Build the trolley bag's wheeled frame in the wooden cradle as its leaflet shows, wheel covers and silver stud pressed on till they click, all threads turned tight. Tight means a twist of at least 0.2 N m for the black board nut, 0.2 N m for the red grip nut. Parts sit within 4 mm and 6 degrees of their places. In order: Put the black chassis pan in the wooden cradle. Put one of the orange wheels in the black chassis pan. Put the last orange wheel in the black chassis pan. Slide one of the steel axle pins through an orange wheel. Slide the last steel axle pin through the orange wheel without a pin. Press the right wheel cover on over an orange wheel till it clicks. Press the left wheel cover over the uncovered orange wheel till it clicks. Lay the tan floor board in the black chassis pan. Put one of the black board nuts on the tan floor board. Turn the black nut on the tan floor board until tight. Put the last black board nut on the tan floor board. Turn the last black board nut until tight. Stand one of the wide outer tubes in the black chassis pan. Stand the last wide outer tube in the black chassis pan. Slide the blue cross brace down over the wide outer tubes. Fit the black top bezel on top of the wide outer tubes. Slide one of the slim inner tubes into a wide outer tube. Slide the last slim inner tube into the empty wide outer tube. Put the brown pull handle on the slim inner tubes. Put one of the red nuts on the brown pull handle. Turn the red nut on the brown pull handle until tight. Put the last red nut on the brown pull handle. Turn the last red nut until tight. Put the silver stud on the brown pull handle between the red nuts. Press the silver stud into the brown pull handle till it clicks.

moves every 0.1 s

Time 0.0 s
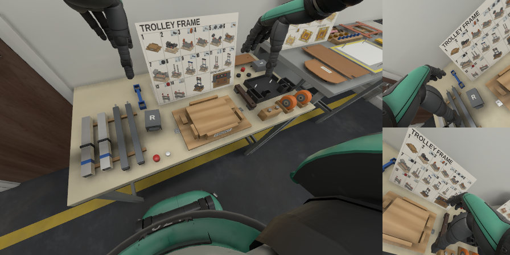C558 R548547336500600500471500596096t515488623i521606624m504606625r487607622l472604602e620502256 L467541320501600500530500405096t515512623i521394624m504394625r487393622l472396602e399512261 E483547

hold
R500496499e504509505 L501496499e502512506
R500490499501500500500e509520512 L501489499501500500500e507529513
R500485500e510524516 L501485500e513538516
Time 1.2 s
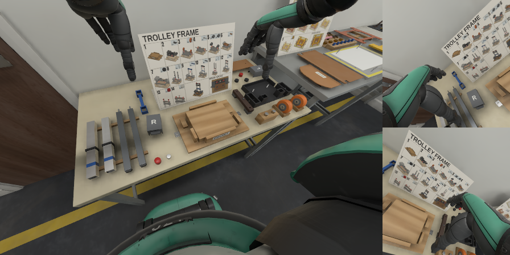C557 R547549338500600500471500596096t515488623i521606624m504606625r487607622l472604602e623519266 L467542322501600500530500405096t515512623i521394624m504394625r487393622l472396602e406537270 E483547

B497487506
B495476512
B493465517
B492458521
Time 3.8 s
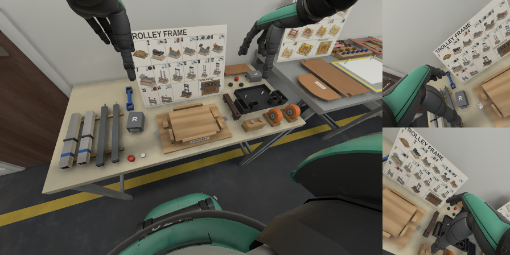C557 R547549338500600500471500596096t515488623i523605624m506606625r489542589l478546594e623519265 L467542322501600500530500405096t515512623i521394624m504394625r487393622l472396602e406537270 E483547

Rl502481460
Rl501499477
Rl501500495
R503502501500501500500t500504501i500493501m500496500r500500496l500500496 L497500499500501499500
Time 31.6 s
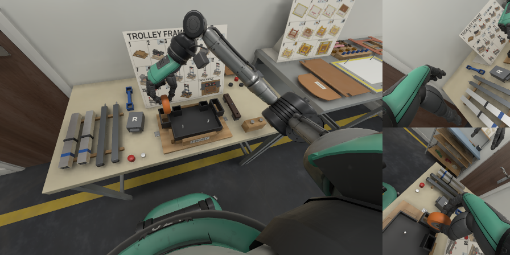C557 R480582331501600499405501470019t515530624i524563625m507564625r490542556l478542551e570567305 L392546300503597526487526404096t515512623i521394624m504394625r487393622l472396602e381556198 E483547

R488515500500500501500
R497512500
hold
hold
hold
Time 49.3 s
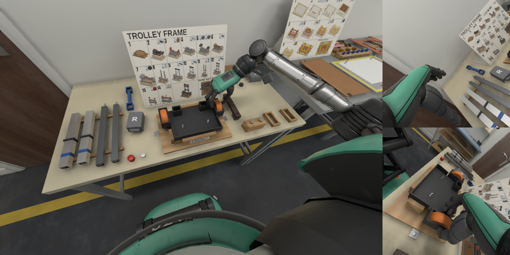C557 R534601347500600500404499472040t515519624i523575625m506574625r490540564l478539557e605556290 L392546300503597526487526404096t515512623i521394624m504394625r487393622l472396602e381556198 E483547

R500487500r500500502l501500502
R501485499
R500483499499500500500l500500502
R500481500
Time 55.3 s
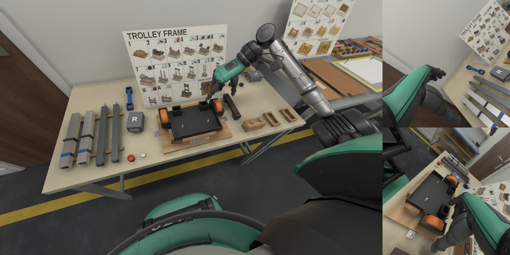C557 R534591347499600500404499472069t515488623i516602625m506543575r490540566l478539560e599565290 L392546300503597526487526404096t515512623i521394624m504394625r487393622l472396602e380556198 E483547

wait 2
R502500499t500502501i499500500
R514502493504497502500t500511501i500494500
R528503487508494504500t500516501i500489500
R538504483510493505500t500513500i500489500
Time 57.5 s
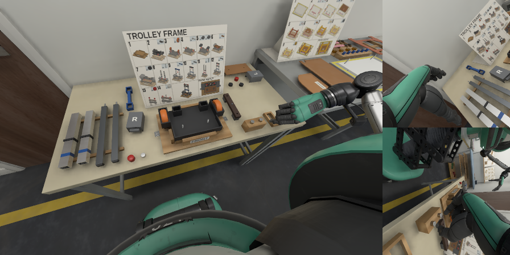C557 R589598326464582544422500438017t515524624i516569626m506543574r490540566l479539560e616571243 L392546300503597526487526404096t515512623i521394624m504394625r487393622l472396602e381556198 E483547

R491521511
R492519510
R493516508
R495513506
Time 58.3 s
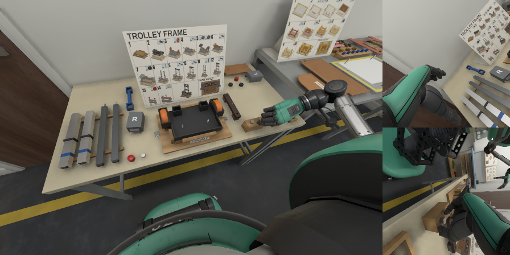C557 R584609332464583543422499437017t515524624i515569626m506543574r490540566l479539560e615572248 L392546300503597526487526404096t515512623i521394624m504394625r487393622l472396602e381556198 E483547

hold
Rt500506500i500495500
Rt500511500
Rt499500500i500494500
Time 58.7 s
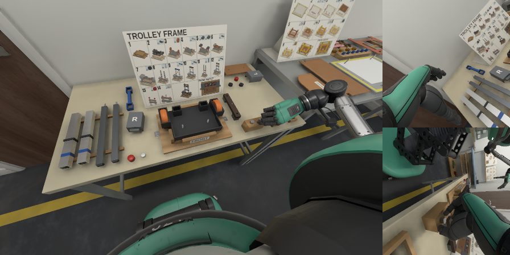C557 R584609332464582544422499437010t515529625i515566626m506543574r490540566l479539560e615572248 L392546300503597526487526404096t515512623i521394624m504394625r487393622l472396602e381556198 E483547

Rt500499500i500494500
Ri501494500
Rt502512497i502490497m500500499r500500499l500500499
Rt502525493i503480492m500500497r500500497l500500497
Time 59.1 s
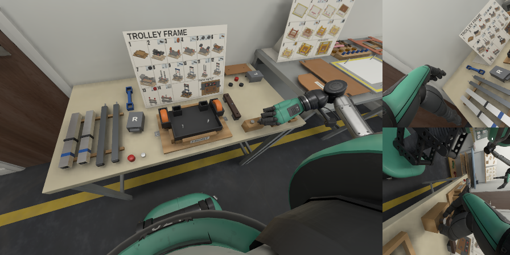C557 R584610332464582544422499437004t515532624i516559625m506543574r491540566l479539559e615572248 L392546300503597526487526404096t515512623i521394624m504394625r487393622l472396602e381556198 E483547

R501502501t503531489i505474488
Rt503526490m500500497r500500497l501500497
Rm500500497r499500497l501500497
Rm500500497
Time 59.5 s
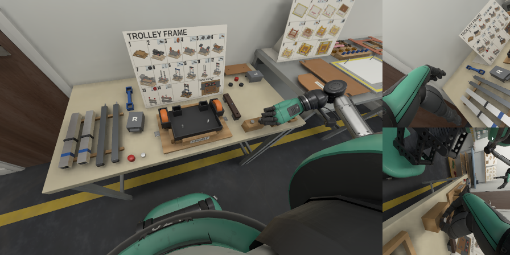C557 R584610332464582544422499437002t515534624i516558624m506543570r490540562l479539555e615572248 L392546300503597526487526404096t515512623i521394624m504394625r487393622l472396602e381556198 E483547

R500500500t503523491i504478490m500500497r500500497l500500498
Rt503524490i504477489m500500497l500500498
Ri504476489m500500497r500501497
hold
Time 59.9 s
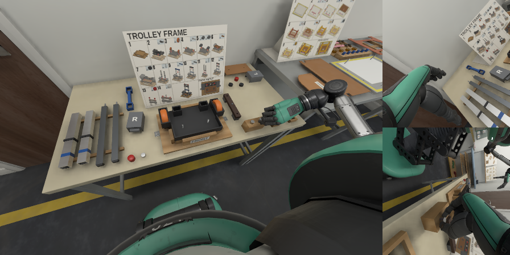C557 R584609332464582544422499437002t515534624i518558624m506544566r490541558l479539553e615572248 L392546300503597526487526404096t515512623i521394624m504394625r487393622l472396602e381556198 E483547

R501501500500500500500i502477489m500500497r500501498l500501499
R501498500
R500493500
R500487500t504521492i502480491m500501499r499501499l500501499
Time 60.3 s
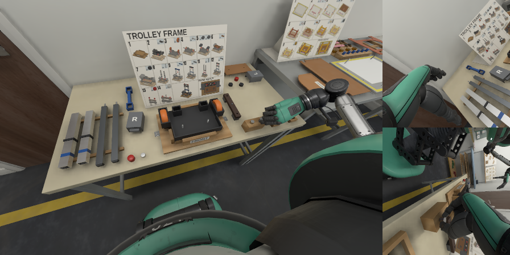C557 R584608332464582543422499437002t515534624i518558624m506544563r490541557l479540552e615572248 L392546300503597526487526404096t515512623i521394624m504394625r487393622l472396602e381556198 E483547

R500484500t503513496i500487495
R500484499t503510497i500491497m500501499r500501499l500501499
R500485499t503513496i502489496r500501499l500501499
R500485500t502516494i502486494
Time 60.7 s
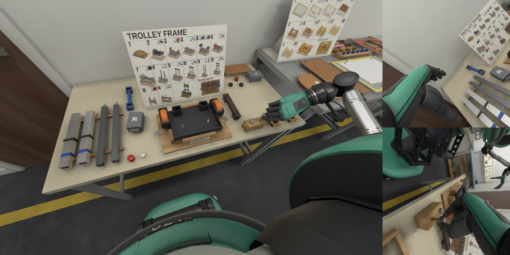C557 R584602332464582544422499437003t516534624i516559625m506545562r490543556l478542551e616571248 L392546300503597526487526404096t515512623i521394624m504394625r487393622l472396602e380556198 E483547

R500484500t501511497i501491497e504493502
R500482500t501510497
R500479499
R500483499
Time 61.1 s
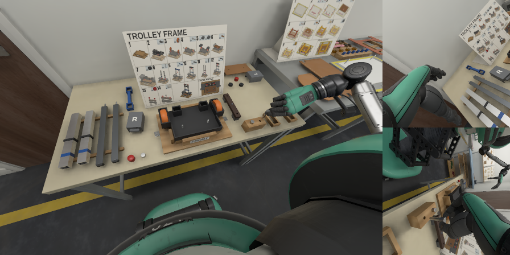C557 R584594332464582544422499437003t516534624i516559625m506545562r490543556l478542551e617569249 L392546300503597526487526404096t515512623i521394624m504394625r487393622l472396602e380556198 E483547

R500491500
hold
hold
hold
R498496504496503502500
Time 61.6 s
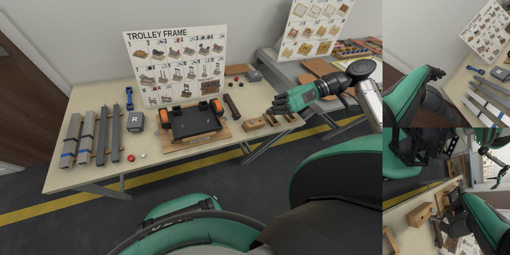C557 R584593332464582544422499437003t516534624i516559625m506545562r490543556l478542551e617568249 L392546300503597526487526404096t515512623i521394624m504394625r487393622l472396602e380556198 E483547

R495492508491506504500
R493489512488509506500
R492488514486511507500
R492487515485512508500
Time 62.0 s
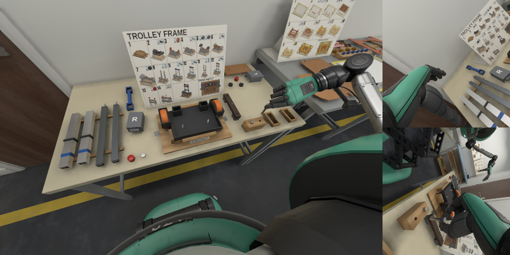C557 R582590336462586535416484448003t516534624i516559625m506545562r490543556l478542551e618565255 L392546300503597526487526404096t515512623i521394624m504394625r487393622l472396602e381556198 E483547

R492486515485512508500
R492487514485512508500t501512496i502489496
R492489514485512508500t501510497i502490497
R492493513486512507500
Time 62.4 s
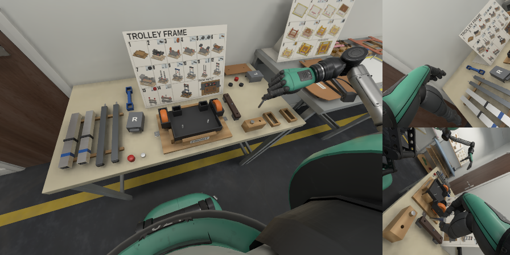C557 R578585341457587523412465467003t516534624i516559625m506545562r490543556l478542551e619561261 L392546300503597526487526404096t515512623i521394624m504394625r487393622l472396602e381556198 E483547

R492496512486512507500
R492501510485511508500t501512496i501489496e500496505
R493505508485511508500t501510497i501490496e499500503
R493509507485512508500e498504501
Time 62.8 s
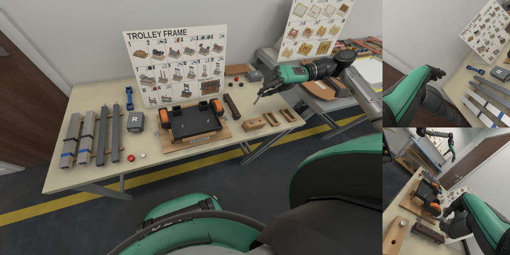C557 R575585345451586512413452490003t516534624i516559625m506545562r490543556l478542551e618560264 L392546300503597526487526404096t515512623i521394624m504394625r487393622l472396602e381556198 E483547

R493511506486512508500
R493513505486512508500
R493514505485512508500
R493514505485512507500
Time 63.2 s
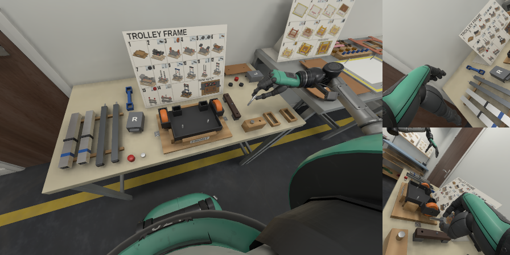C557 R572590347443582503419443515003t516534624i516559624m506545562r490543556l478542551e617563264 L392546300503597526487526404096t515512623i521394624m504394625r487393622l472396602e381556198 E483547

R493513506485512507500
R494513506485512508500
R494513506485512508500
R493514505486511507500
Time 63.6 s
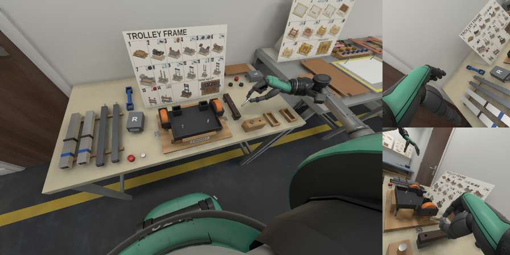C557 R569595349434575496430441540003t516534624i516559624m506545562r490543556l478542551e615567263 L392546300503597526487526404096t515512623i521394624m504394625r487393622l472396602e381556198 E483547

R493514505486511507500
R493514504485512508500
R493514504485512508500
R493513505485512508500e499505494
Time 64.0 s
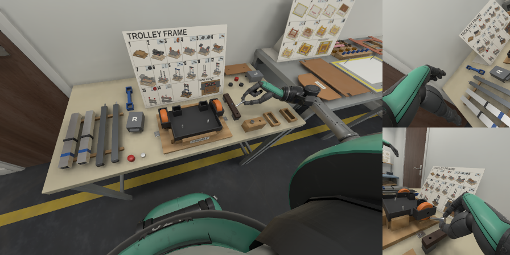C557 R566600351426566492445445562003t516534624i516559624m506545562r490543556l478542551e614571261 L392546300503597526487526404096t515512623i521394624m504394625r487393622l472396602e381556198 E483547

R493514505485512507500
R493514505485512507500
R493513504486511507500
R492512503487510507500
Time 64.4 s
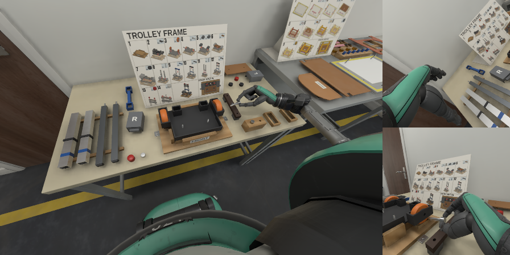C557 R563606353418557492461455580003t516534624i516559624m506545562r490543556l478542551e613573258 L392546300503597526487526404096t515512623i521394624m504394625r487393622l472396602e380556198 E483547

R491511502488509506500e495509492
R486507499492507504500e493511491
R482503496496504502500e494509491
R486500496
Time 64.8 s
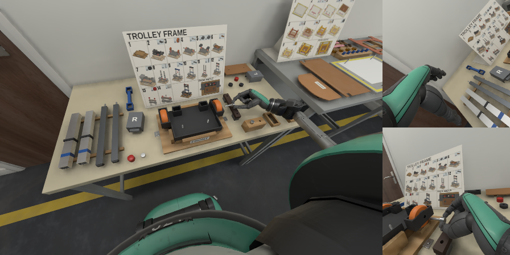C557 R557609353414550494472463589003t516534624i516559624m506545562r490543556l478542551e611577255 L392546300503597526487526404096t515512623i521394624m504394625r487393622l472396602e381557198 E483547

hold
L500500500
hold
hold
R499499499502501501500
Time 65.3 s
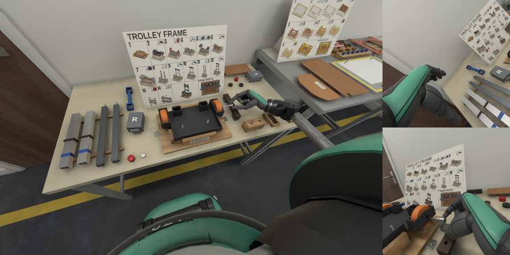C557 R556609353414551494472464589003t516534624i516559624m506545562r490543556l478542551e610577255 L392546300503597526487526404096t515512623i521394624m504394625r487393622l472396602e381557198 E483547

R498499499504501502500
R495500498504501503500
R493499498503501502500
R491499497
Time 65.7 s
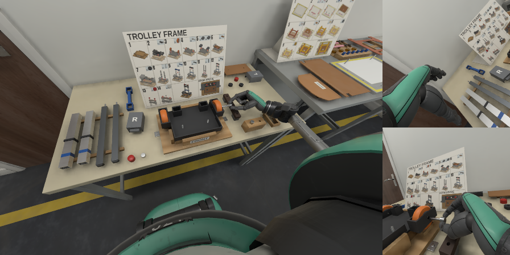C557 R554609352412548497475459587003t516534624i516559624m506545562r490543556l478542551e608580253 L392546300503597526487526404096t515512623i521394624m504394625r487393622l472396602e381557198 E483547

R492499497
R492500497
R492500497
hold
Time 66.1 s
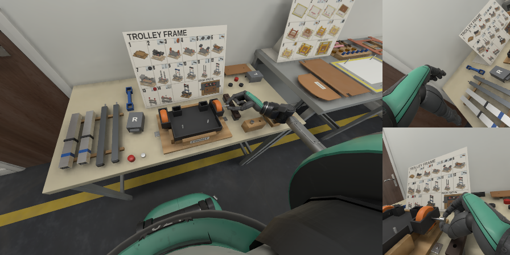C557 R550609351412548498475458587003t516534624i516559624m506545562r490543556l478542551e608581252 L392546300503597526487526404096t515512623i521394624m504394625r487393622l472396602e381557198 E483547

hold
R500500500
hold
hold
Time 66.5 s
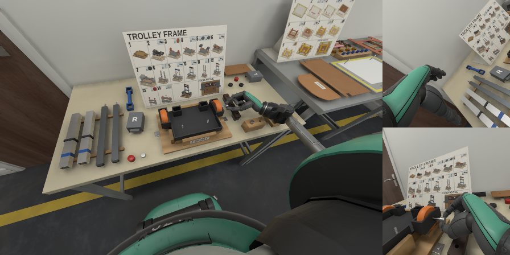C557 R550609351412548498475458587003t516534624i516559624m506545562r490543556l478542551e608581252 L392546300503597526487526404096t515512623i521394624m504394625r487393622l472396602e381557198 E483547

R496499498501501501500
R491499497502502501500
R488500496
R487499496
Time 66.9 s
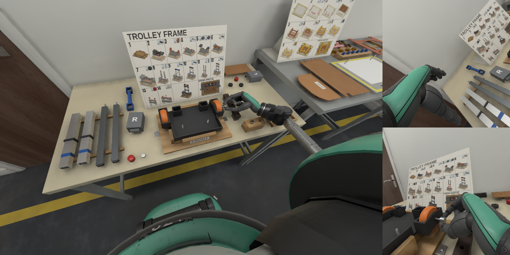C557 R547609350412548500477457587003t516534624i516559624m506545562r490543556l478542551e607582250 L392546300503597526487526404096t515512623i521394624m504394625r487393622l472396602e381557198 E483547

R488500496t500511496i501491497
R489500497
R494500498
hold
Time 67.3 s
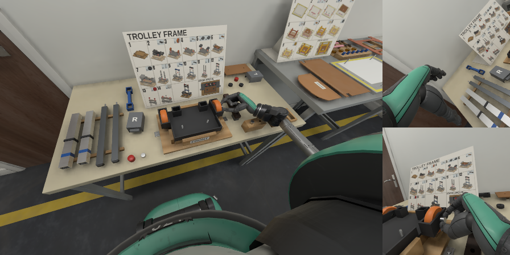C557 R543609349412548500477457587003t515534623i516559625m506545562r490543556l478542551e606583249 L392546300503597526487526404096t515512623i521394624m504394625r487393622l472396602e381557198 E483547

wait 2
Rt501505499i501495499
Rt501500500i500499500
Rt500499500i500501500
Rt500499500i500502500
Rt500498500i500502500
Rt500497500i500503500
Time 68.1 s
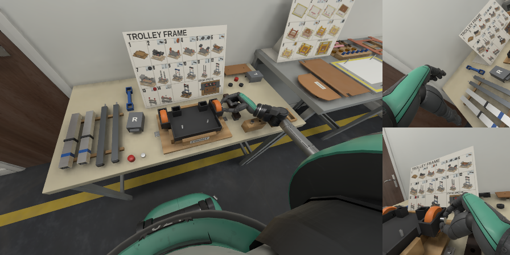C557 R543609349412548500477457587006t514532624i516562625m506545562r490543556l478542551e607583249 L392546300503597526487526404096t515512623i521394624m504394625r487393622l472396602e381557198 E483547

Rt500493500i499507500m500499504r500500503l500499503
Rt500491500i499509500r500499504
Rt501491501i499508501m500499508r500498507l501498506
Ri500503501m500500504l501499503
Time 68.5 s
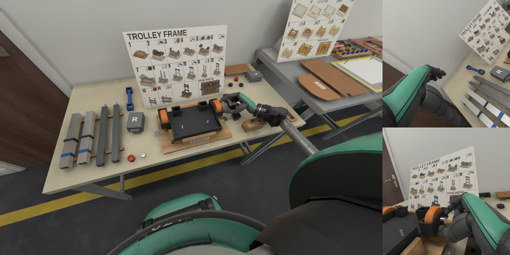C557 R543609349412548500477457587018t514524624i515570625m506543567r490541560l478540554e607583249 L392546300503597526487526404096t515512623i521394624m504394625r487393622l472396602e381557198 E483547

R502498500t502498501m500500507r500499506l501499505
R506496499t502506500i501494499m500500504r500500502e505495500
R510492499t501502500i500498499m500500502r500500502l500500502
R512489500i500499500m500500501l500500501
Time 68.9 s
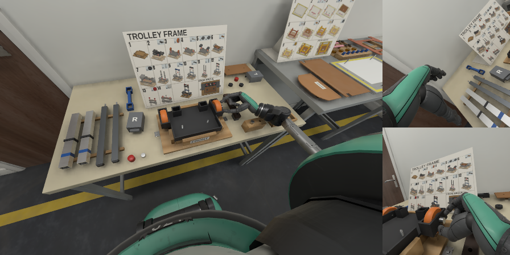C557 R545607349412548500477457587015t515526624i515568625m507543573r490541565l479539559e608581249 L392546300503597526487526404096t515512623i521394624m504394625r487393622l472396602e381557198 E483547

R512485500
R510482500
R507483500
hold
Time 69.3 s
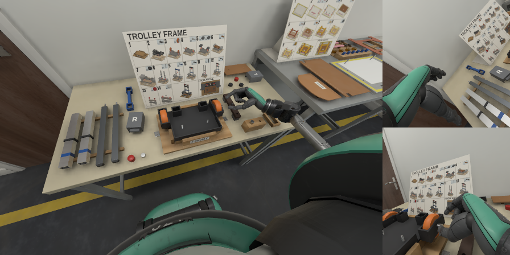C557 R549601349412548500477457587017t515524624i515569626m507543574r490540566l479539559e611578248 L392546300503597526487526404096t515512623i521394624m504394625r487393622l472396602e381557198 E483547

hold
hold
hold
R500486500
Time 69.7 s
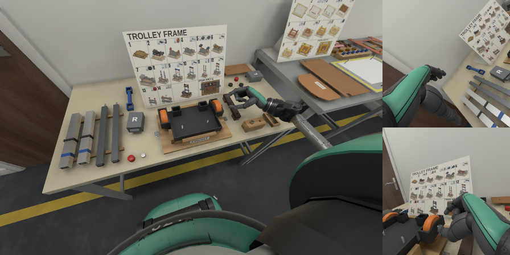C557 R549600349412548500477457587017t515524624i515569626m507543574r490540566l479539559e611578248 L392546300503597526487526404096t515512623i521394624m504394625r487393622l472396602e381557198 E483547

R500471500
R500457500e515480501
R500455500e516477502
R500459500
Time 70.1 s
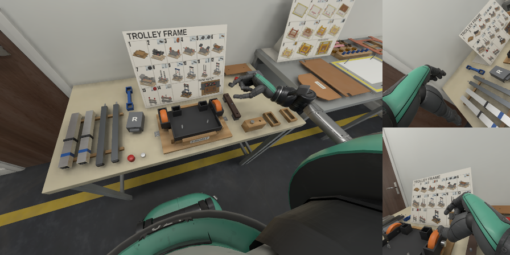C557 R550584349412548500477457587017t515524624i515569626m507543574r490540566l479539559e616571248 L392546300503597526487526404096t515512623i521394624m504394625r487393622l472396602e381557198 E483547

R500469500
R500483499
hold
hold
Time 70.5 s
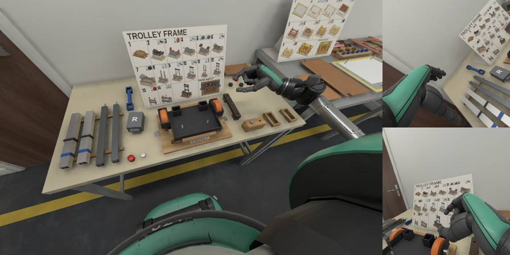C557 R550577349412548500477457587017t515524624i515569626m507543574r490540566l479539560e618568248 L392546300503597526487526404096t515512623i521394624m504394625r487393622l472396602e381556198 E483547

hold
B500498500
B501491500
B503482500
B505472500
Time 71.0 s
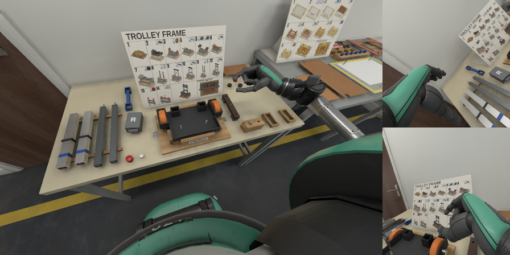C557 R550577349412548501477456587017t515524624i515569626m507543574r490540566l479539560e619568249 L392546300504597526487526404096t515512623i521394624m504394625r487393622l472396602e382557199 E483547

B507462499
B508453499
B510446499
B510440500
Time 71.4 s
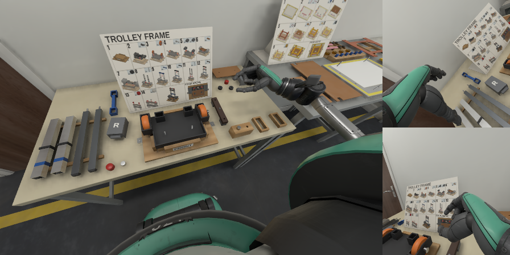C557 R550577349412548500477456587017t515524624i515569626m507543574r490540566l479539560e618568248 L392546300504597526487526404096t515512623i521394624m504394625r487393622l472396602e381557198 E483547

B511434499
B512430499
B513428499
B513427499
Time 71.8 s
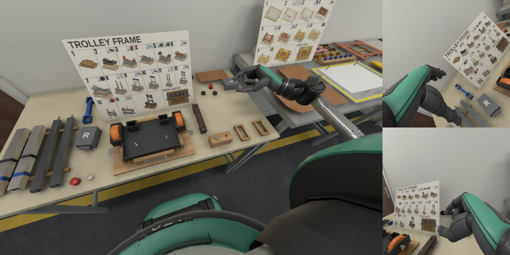C557 R550577349412548500477456587017t515524624i515569626m507543574r490540566l479539560e618568248 L392546300503597526487526404096t515512623i521394624m504394625r487393622l472396602e380557198 E483547

B512428499
B512430499
B511434499
B511439499
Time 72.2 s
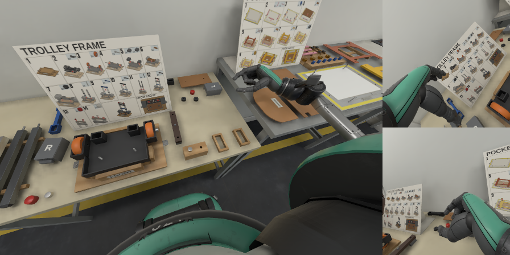C557 R550578349412547500477456587017t515524624i515569626m507543574r490540566l479539560e617568248 L392546300503597526487526404096t515512623i521394624m504394625r487393622l472396602e380557198 E483547

B509446500
B508453500
B507461499
B505471499
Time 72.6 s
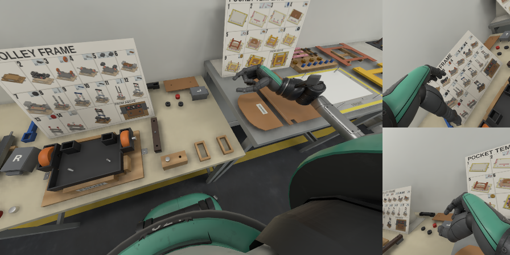C557 R550578349412547500477456587017t515524624i515569626m507543574r490540566l479539560e617568248 L392546300503597526487526404096t515512623i521394624m504394625r487393622l472396602e380556198 E483547

R498499500 B503481500
hold
hold
hold
